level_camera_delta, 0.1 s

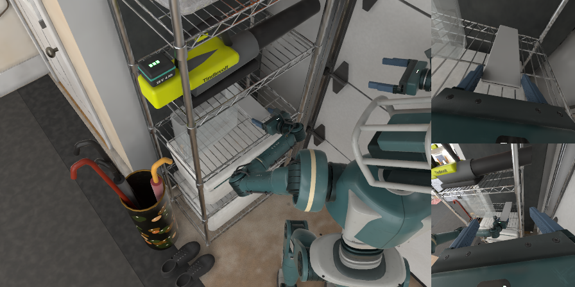R 493 856 818, -78 32 53, 56 0 83, 110. L 166 1262 967, -57 41 71, 79 1 62, 82. Camera 1284, -2 84 55, 100 3 0

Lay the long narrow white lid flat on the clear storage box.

R500500501 L501493499499500500490
